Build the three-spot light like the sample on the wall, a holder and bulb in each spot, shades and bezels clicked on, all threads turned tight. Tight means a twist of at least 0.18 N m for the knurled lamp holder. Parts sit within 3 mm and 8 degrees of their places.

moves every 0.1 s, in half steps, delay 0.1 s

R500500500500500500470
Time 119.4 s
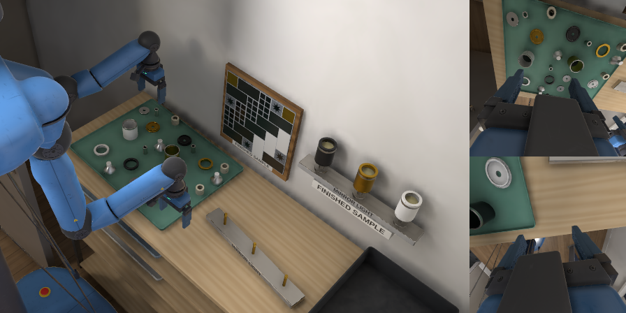C548 R476870517500600500576500435094e409835482 L446837628500600500576500435094e382801587

R500500500501500498500 L500496500501500498500
R500498500503500495500 L500490500505500496500
R502498501506500490500 L496480502511498490500
R503498502508500484500 L490468505517498485500
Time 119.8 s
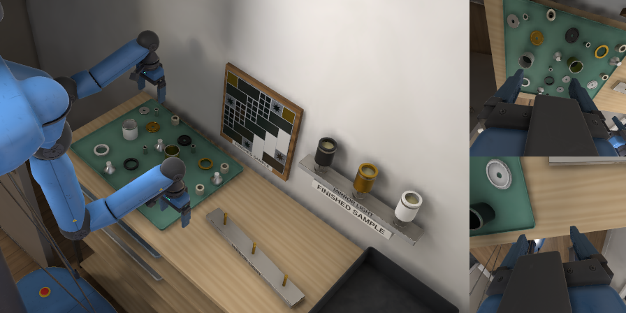C548 R477870517503600502576499435080e408835481 L446836628502600503576500435094e381802587

R502500501508500484500 L477462509522498481500
R502498501506500487500 L464462512526498478500
R500498500504500493500 L450464515528496478500
L436468518530496479500
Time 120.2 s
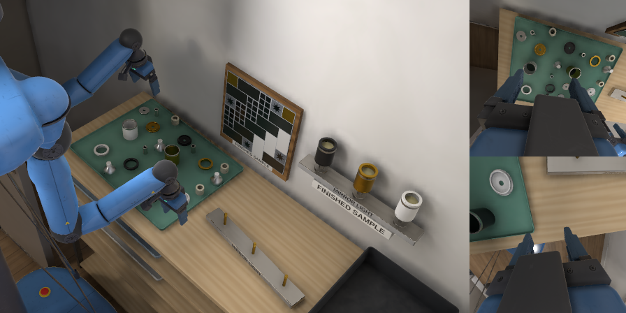C548 R477870518513599506576494435064e403835478 L440828631517596520577499437094e374811582

R500500500 L423472520529496481500
L413474520531496482500
R500500500 L414476519531494482500
L422476519531496482500
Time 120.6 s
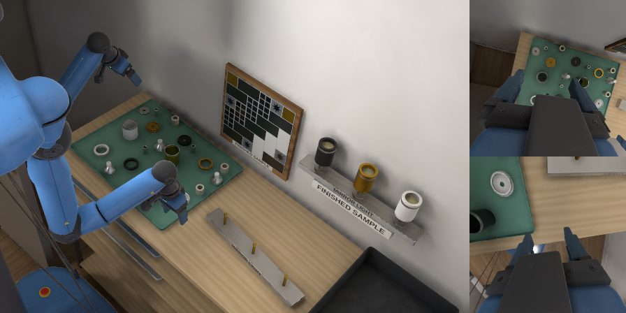C548 R477870518513599507576495435064e402835478 L423822635531585542579501439094e359823576

L426476519529496481500
L430476517530496479500
L431478515530496479500
L431476515530496479500
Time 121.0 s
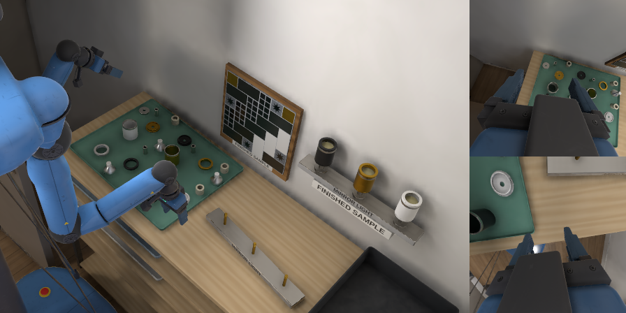C548 R477870518513599507576495435064e402835478 L407816639542568560581502442094e342831567

L431476515530496479500
L429476514530496479500
L435476513527496480500
L443478511524498482500
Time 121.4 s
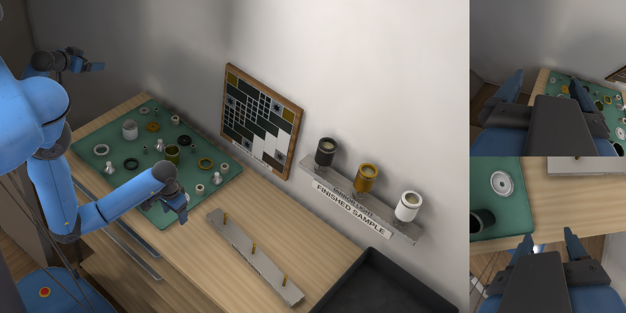C548 R477870518513599507576495435064e402835478 L392811642549546574583501445094e325835553

L459484509518498487500
L473492504513498491500
L487496501
hold
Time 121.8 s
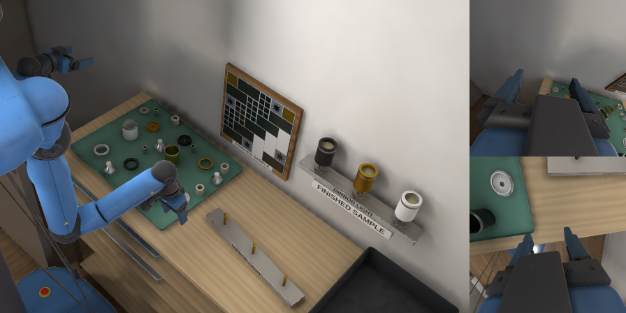C548 R477870518513599507576495435064e402835478 L383808644552532579584500446094e318835543

hold
hold
B503500498
B509500493
L501500503 B515500488
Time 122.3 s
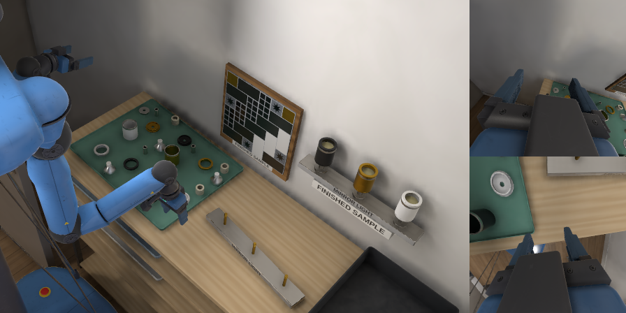C548 R478869518513599507576494435064e402835478 L384808644552532579584500445094e318835542

L504502505500500500500 B515500488
B509500494
hold
hold
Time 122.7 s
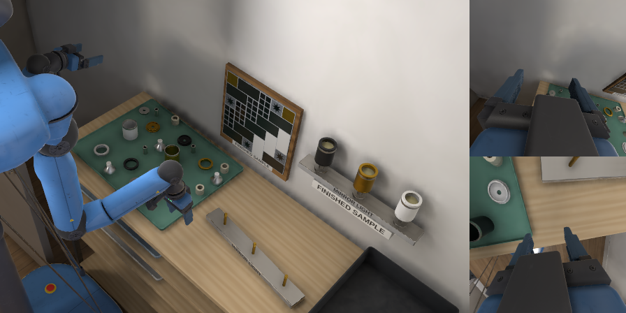C548 R482870519513599506574495433064e405835481 L392809648554532578582500443094e322835547

hold
R487496506 B500500500
R482502524
R468506546
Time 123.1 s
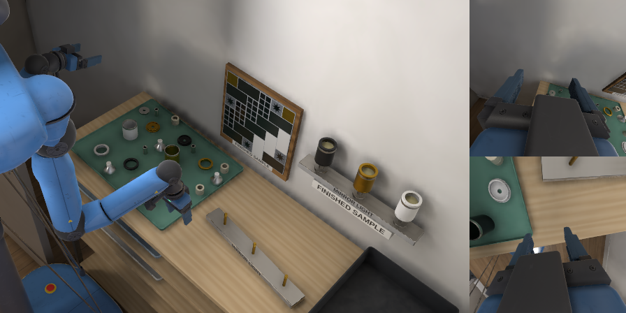C548 R480869518514599507574495433064e405835481 L390807646554531578582500443094e322835547

R450508563502500501500
R435504572503500502500
R425502576
R424504577503500502500
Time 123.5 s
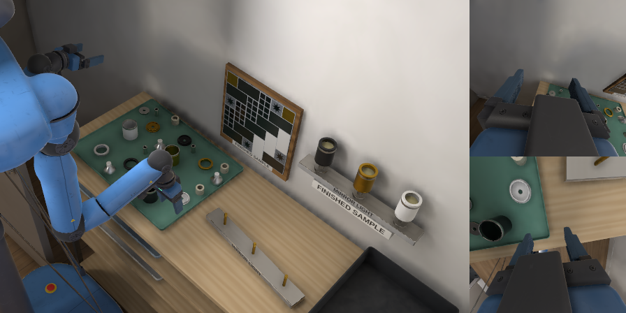C548 R471871532513599507574495433064e403835479 L392808648554532578582500443094e323835548

R425506580
R428506582503500502500
R430506583503502502500
R429506585
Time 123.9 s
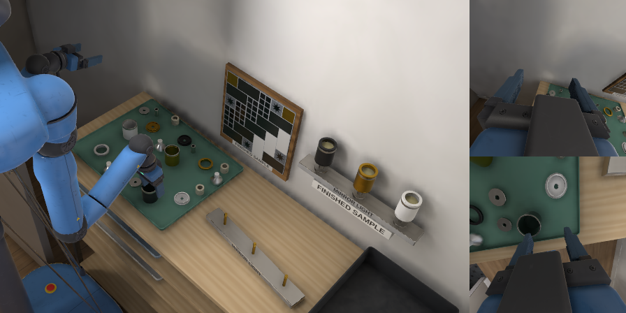C548 R454872549512599509574497433064e405835479 L391808647554531578582500443094e322835547

R427506581503500502500
R432512573
R444518561503500502500
R465524539
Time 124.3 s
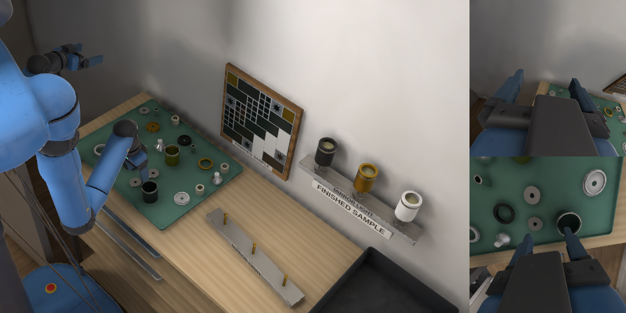C548 R439874566512599510573498432064e409835486 L391808647554532578582500443094e322835547

R485524519
R496514507
R499504502
R500500500502500501500
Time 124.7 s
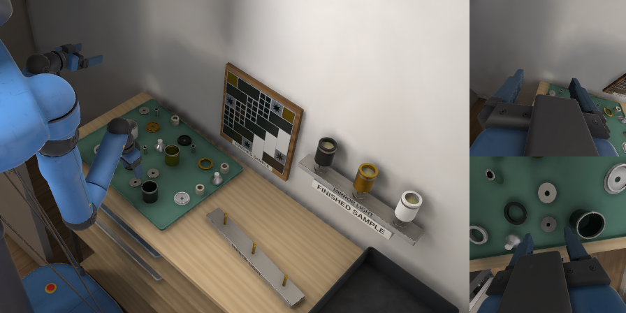C548 R434878572511599511573499432064e409835489 L391808647554532578582500443094e322835547

hold
R500500500
R502510501
R503524502
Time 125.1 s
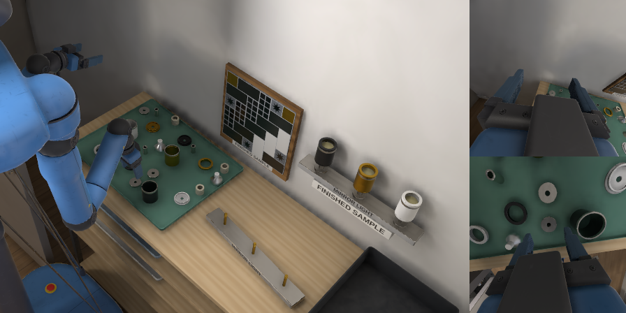C548 R434878572511599511573500432064e409835489 L391808647554532578582500443094e322835547

R506544502499500502500
R508558503
R505554503
R502544501
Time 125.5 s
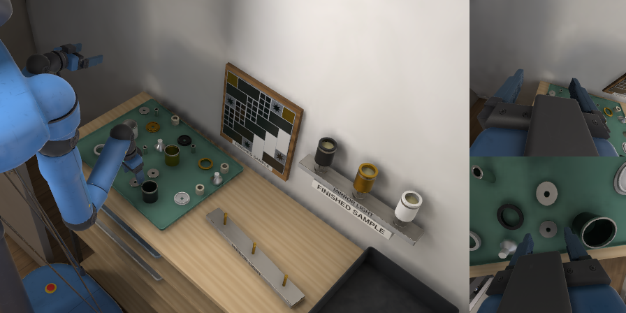C548 R436887572510599511573500432064e409835489 L391808647554532578582500443094e322835547

R500532500
R500520500
hold
hold
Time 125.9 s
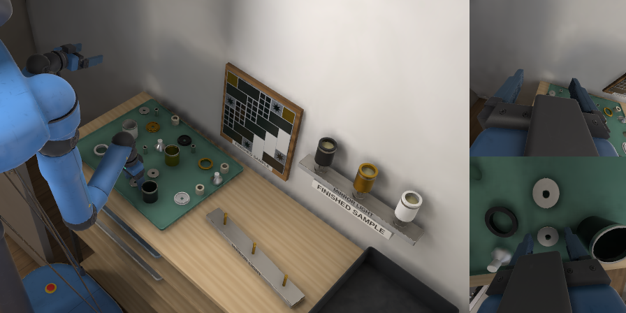C548 R436895573510599511573500432064e409835489 L391808647554532578582500443094e322835547

R500500500
hold
R500500500502500501466
hold
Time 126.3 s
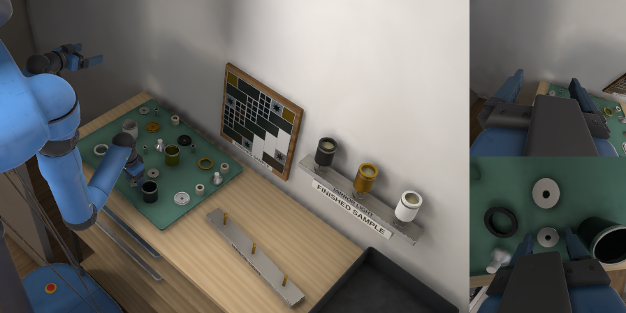C548 R436895573510599511573500432064e409835489 L391808647554532578582500443094e322835547

hold
hold
hold
hold
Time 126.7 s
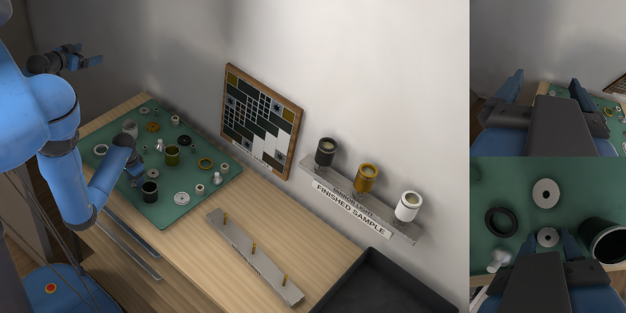C548 R436895573510599512573501432046e409835489 L391808647554532578582500443094e322835547

hold
hold
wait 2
R500486500
R500468500
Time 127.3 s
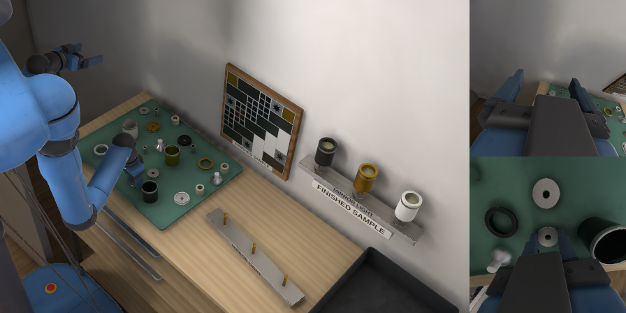C548 R436895573510599512573501432040e409835489 L391808647554532578582500443094e322835547

R498446499
R501430498
R513430491498502499500
R526442481498504499500
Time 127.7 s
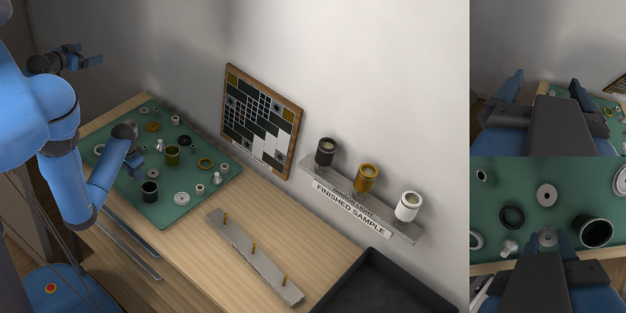C548 R436882572510599512573501432040e409835489 L391808647554532578582500443094e322835547

R547454464500506500500
R568464449500508500500
R579472439500510500500
R583474437500510500500
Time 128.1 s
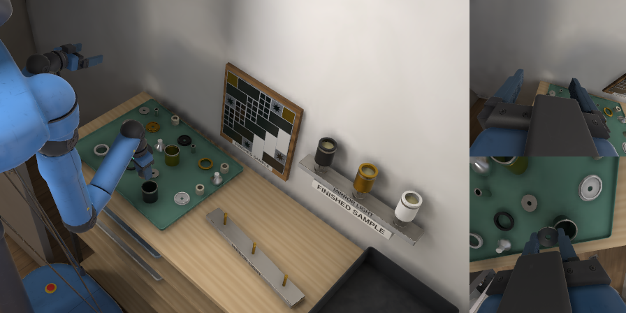C548 R448873563510599511570501428040e409835487 L391808647554532578582500443094e322835547

R585472438501510498500
R587472439503510495500
R588472437504510493500
R586472436503510492500
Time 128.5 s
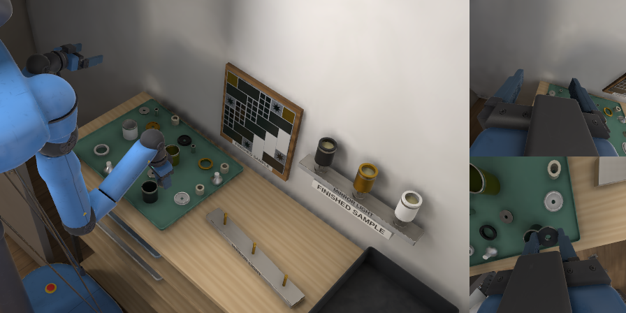C548 R467867550512598513564502423040e410835485 L391808647554532578582500443094e322835547

R588472437505510489500
R589474439506510487500
R590472437505510489500
R590472437502510489500
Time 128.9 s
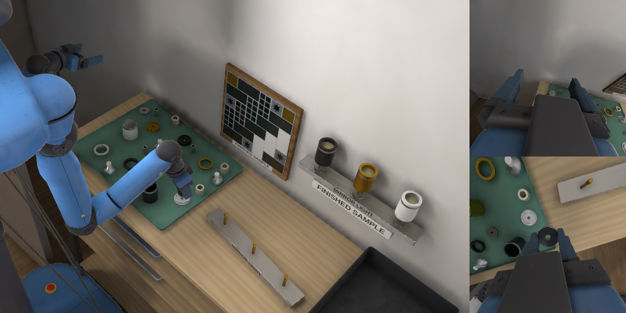C548 R485861536520597516559501419040e412835485 L391808647554532578582500443094e322835547

R589472436500510488500
R588472437499510490500
R588472437499510494500
R589472436498510496500
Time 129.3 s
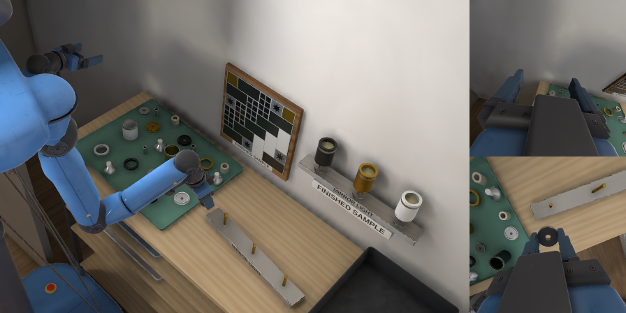C548 R504855522527595515553498415040e420834487 L391808647554532578582500443094e322835547

R587472435498510496500
R587472435497510498500
R584472435498510499500
R584470435498510499500
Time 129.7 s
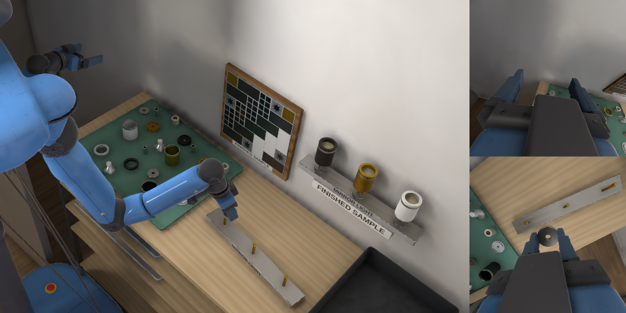C548 R523849507530595511546496411040e434831488 L391808647554532578582500443094e322835547

R584470435497510501500
R584472435497510501500
R583472437498510503500
R583472437498510506500
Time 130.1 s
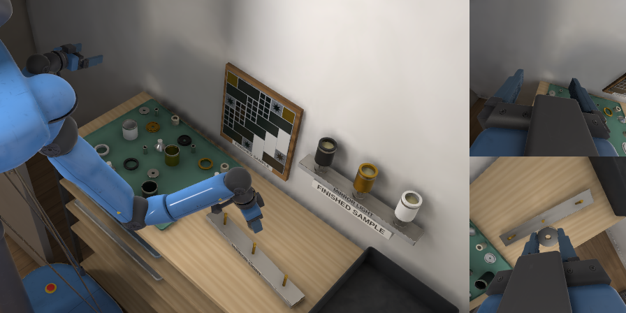C548 R542843493529595508539496408040e451824485 L391808647554532578582500443094e322835547

R579472437499510513500
R574474440500508519500
R569474444501508517500
R562478452500508512500
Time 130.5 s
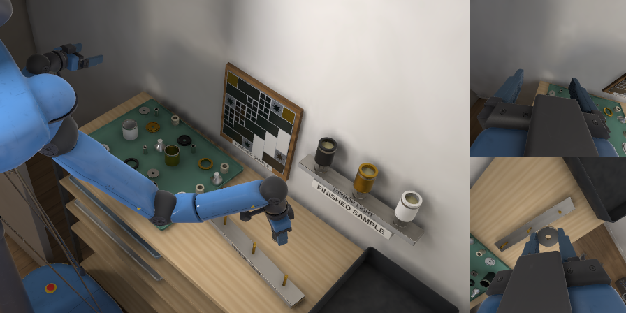C548 R559837479518598507533500406040e471809479 L391808647554532578582500443094e322835547

R546484465498506506500
R526488478
R510494492500502500500
R503498499
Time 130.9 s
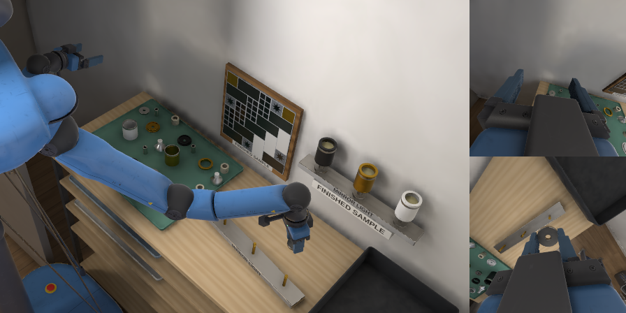C548 R568834472514599506530501405040e482796475 L392808647554532578582500443094e322835547

hold
hold
L500500500
R500506500e500508500 L500508500e500508500
R498520499e500520500 L500520500e500520500
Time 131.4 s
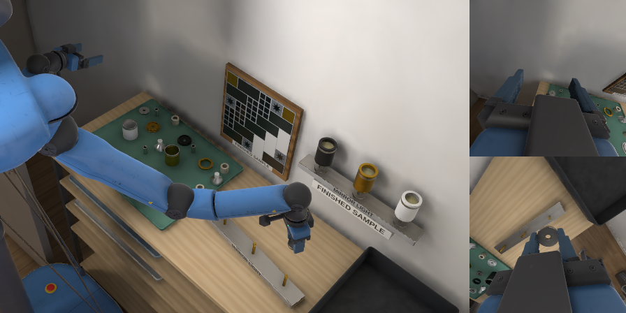C548 R568834472514599506529501404040e482796475 L391808647554532578582500443094e322835547

R497534501e500534500 L500532500e500534500
R500544500e500540500 L500544500e498540496
R502550501e500542500 L500552500e496540495
R500544500e500542500 L500546500e498540496
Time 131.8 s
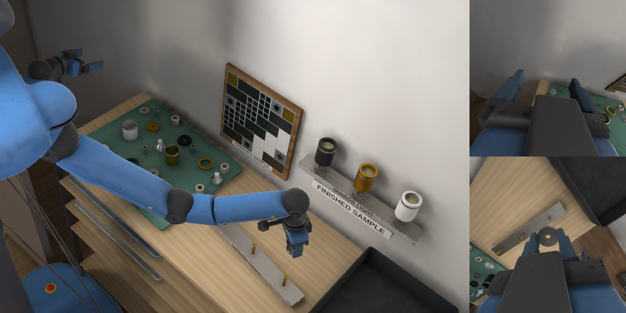C548 R568841472514599506529501404040e482802475 L391815647554532578582500443094e322841547

R498540499e500542500 L500542500e498540499
R498538499e500540500 L498540499e500540500
R500538500e500540500 L498538499e502540501
R500536500e500538500 L499536502e501540503
